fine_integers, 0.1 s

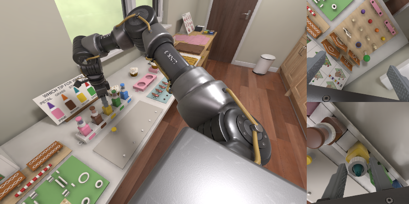R 611 -303 105, 0 0 -100, 93 -37 0, 40. L 421 320 332, 0 0 -100, -72 69 1, 110. Base. Camera 102 -67 553, 45 -59 -67, -79 -61 0
61103,-30334,10549,25953,17697,-3,4014,42147,32044,33245,12364,-28847,-76,11000,0,0,0

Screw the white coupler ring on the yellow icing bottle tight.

61119,-30331,10532,23330,21036,-5,2614,42123,32070,33227,12361,-28848,-70,11000,-4,2,-2
